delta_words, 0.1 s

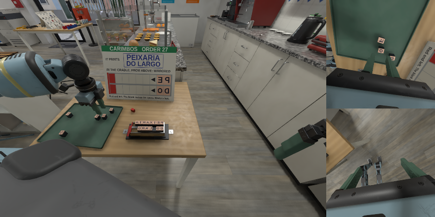R 309 234 72, 0 100 0, 91 0 -41, 110. L -299 373 365, 0 100 1, 9 -1 100, 30. Base. Camera 448, 0 71 70, 100 0 0

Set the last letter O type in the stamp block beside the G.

R right 0 L left 1 down 10 away 1 ccw 1 B500500500
